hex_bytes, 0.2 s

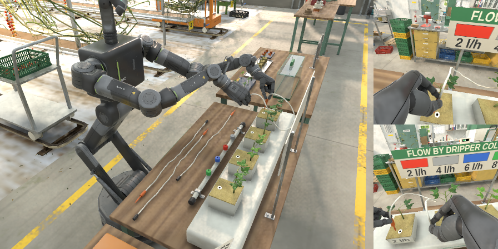R 275 641 1161, 50 77 41, 64 0 -77, 0, tips 15 37 125, 17 54 126, 6 44 69, -10 41 61, -22 40 56. L 403 689 1275, -5 77 -63, -100 -1 6, 0, tips 15 -39 125, 16 -57 126, 6 -44 69, -10 -41 61, -21 -40 55. Base. Camera 917, -1 56 83, 100 1 0

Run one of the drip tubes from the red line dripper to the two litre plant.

800800800800800800FEE800800800800800800800800800800800800800800800800800800800800800FFF800800800800800800800800800800800800800800800800800800
